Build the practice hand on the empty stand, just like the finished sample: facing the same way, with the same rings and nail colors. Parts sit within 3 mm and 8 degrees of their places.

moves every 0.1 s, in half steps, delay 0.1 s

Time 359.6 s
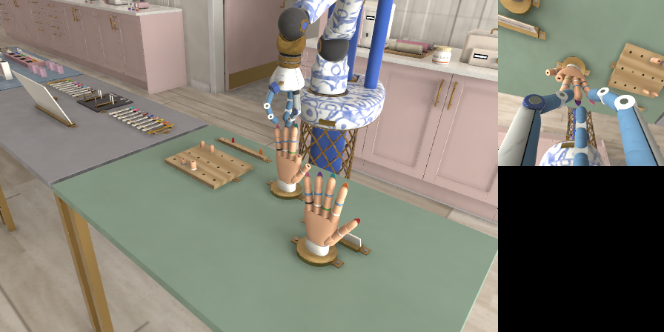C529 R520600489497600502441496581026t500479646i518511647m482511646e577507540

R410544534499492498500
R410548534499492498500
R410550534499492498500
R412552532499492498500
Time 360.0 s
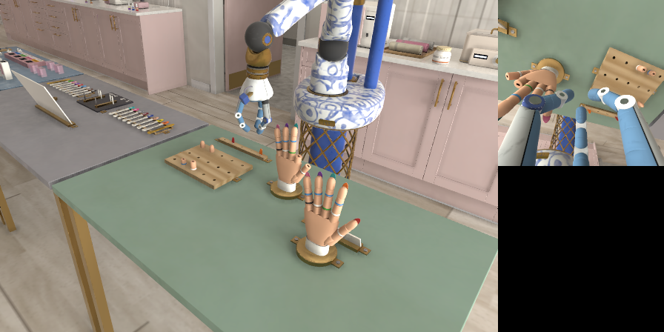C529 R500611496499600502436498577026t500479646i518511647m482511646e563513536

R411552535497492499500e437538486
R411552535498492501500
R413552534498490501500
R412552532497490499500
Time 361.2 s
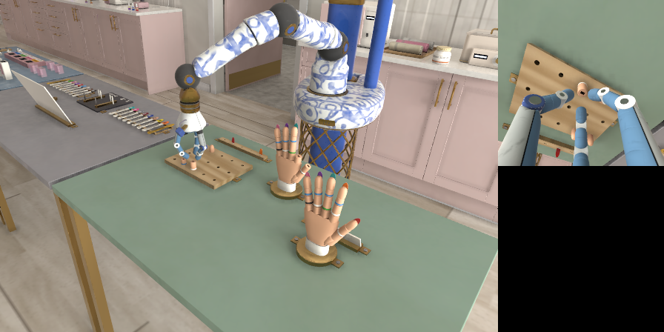C529 R458639512500600500426500568026t500479646i518511647m482511646e526541537

hold
hold
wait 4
R500504500
R500512500498502501500
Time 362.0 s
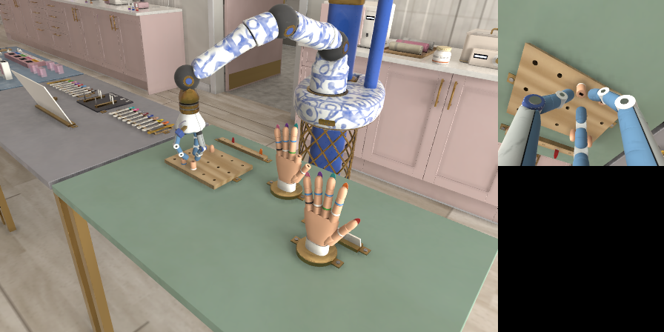C529 R458639512500600500426500567026t500479646i518511647m482511646e526542537

R500522500
R500528500
R500524500
R500514500
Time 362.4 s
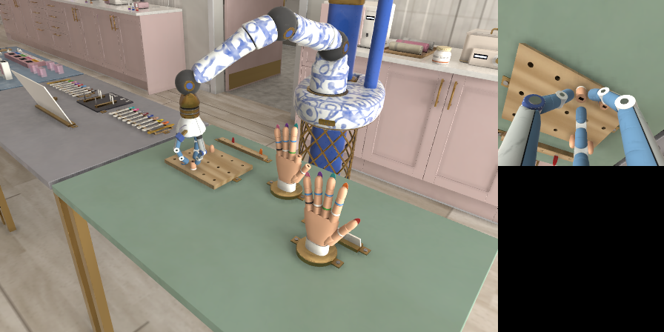C529 R458644511500600499426501568026t500479646i518511647m482511646e525545537

R500506500
R500502500
hold
Rt500502500i498498500m502499500
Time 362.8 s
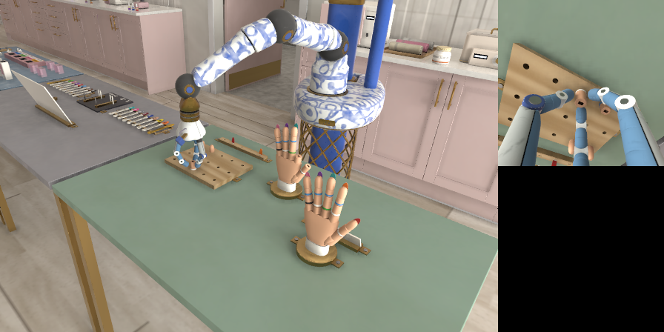C529 R458645512500600499426501568025t500480646i518511647m482511646e525545537

Rt500504500i496497500m503498500
Ri496497500m503498500
Rt500504500i495497500m504498500
Rt500504500i495497500m504498500
Ri495497500m504498501
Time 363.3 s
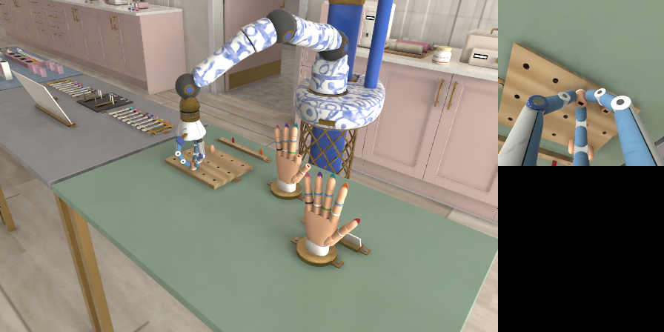C529 R458645511500600499426501568016t500484647i513508648m486509647e525545537

Rt500502499i495497497m503498498
Rt500508496i488493492m511493493
Rt500514492i481489487m518489487
Rt500516491i481489487m519489487
Rt500515492i482490488m519490488
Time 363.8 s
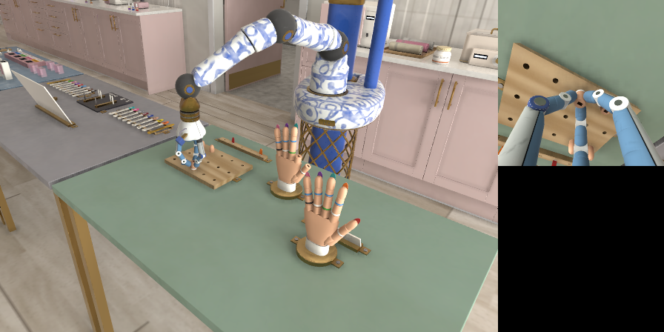C529 R458645511500600499426501568013t500485646i511506646m487508646e525545537

hold
hold
R500490500m518489489
R502478499
